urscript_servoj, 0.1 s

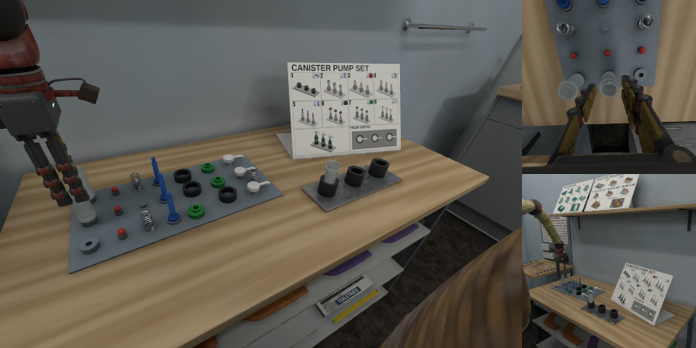R joints -36 53 24 65 0 38 -64, 595 413 105, 0 0 -100, -98 -19 0, 44. Torso joints 409. Base. Camera 156 201 397, 76 -29 -57, -32 -95 6
servoj([-0.6313, 0.9165, 0.4205, 1.1408, -0.0050, 0.6557, -1.1253])
rq_move(169)
set_torso([0.409])
set_base([0.000, 0.000, 0.0000])

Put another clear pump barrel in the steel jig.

servoj([-0.6313, 0.9308, 0.3880, 1.1644, -0.0051, 0.6504, -1.1252])
rq_move(204)
set_base([0.000, 0.000, 0.0002])
